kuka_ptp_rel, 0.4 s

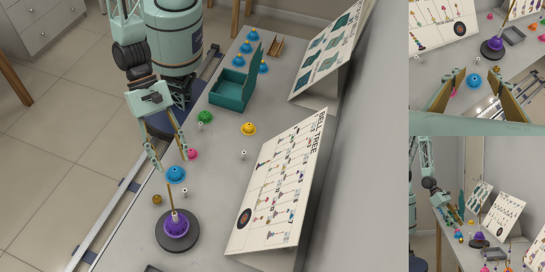R joints 74 41 125 132 30 15, 365 -730 94, 50 -41 -76, -63 -78 1, 72. Torso joints 94. Base. Camera 679 -1186 935, -24 55 -80, 92 39 -1

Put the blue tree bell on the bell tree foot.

PTP_REL {A1 -0.12, A2 0.08, A3 0.97, A4 1.78, A5 0.40, A6 -1.49}
